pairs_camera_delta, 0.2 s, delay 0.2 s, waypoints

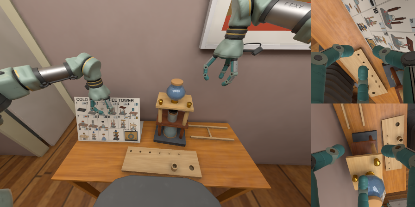R 271 -110 455, 0 79 62, -73 42 -54, 67, tips 0 -42 147, 35 21 146, -36 21 146. L -266 35 560, 0 79 62, 3 -62 79, 36, tips 0 26 146, 23 -13 147, -22 -13 147. Base. Camera 645, 0 -78 -62

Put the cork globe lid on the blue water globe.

done
